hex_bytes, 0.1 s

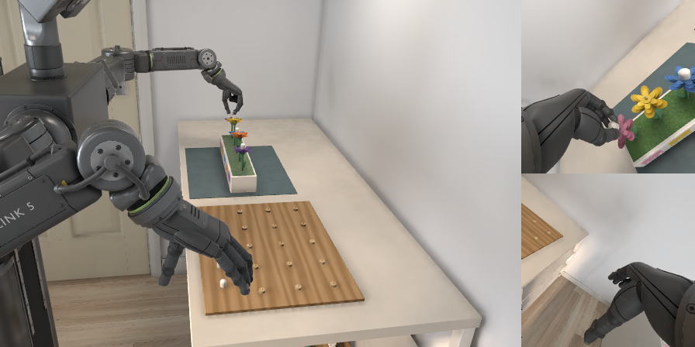R -57 375 482, 0 100 0, 100 0 8, 81, tips 13 -10 103, 18 89 104, 3 90 105, -11 90 102, -24 88 86. L -80 500 1586, 0 100 0, -99 0 -16, 8, tips 13 -27 105, 20 -48 106, 6 -48 106, -8 -34 52, -18 -33 48. Base. Camera 661, 2 42 91, 100 -4 0

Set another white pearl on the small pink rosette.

800800800800800800000800800800800800800800800800800800800800800800803800812800800800FFF800800800800800800800800800800800800800800800800800800
